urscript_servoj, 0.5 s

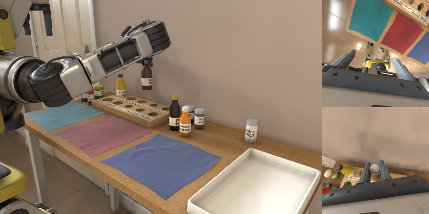R joints 115 34 -108 91 -112 54 61, 632 -128 222, 76 11 -64, 14 -99 0, 24. L joints 132 31 -72 102 139 -115 89, 260 102 375, 0 0 -100, 0 -100 0, 110. Torso joints 332. Base. Camera -367 -769 426, 82 47 -33, 50 -87 0
servoj([2.0043, 0.5860, -1.8867, 1.5884, -1.9482, 0.9487, 1.0584]) # right
rq_move(199) # right
servoj([2.3058, 0.5339, -1.2542, 1.7815, 2.4199, -2.0052, 1.5579]) # left
rq_move(0) # left
set_torso([0.332])
set_base([0.000, 0.000, 0.0000])

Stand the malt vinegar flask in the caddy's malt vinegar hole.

servoj([1.8981, 0.3434, -1.8370, 1.3569, -1.8989, 0.8565, 0.9314]) # right
rq_move(254) # right
servoj([2.3060, 0.5339, -1.2539, 1.7828, 2.4208, -2.0042, 1.5588]) # left
set_base([0.000, 0.000, 0.0001])
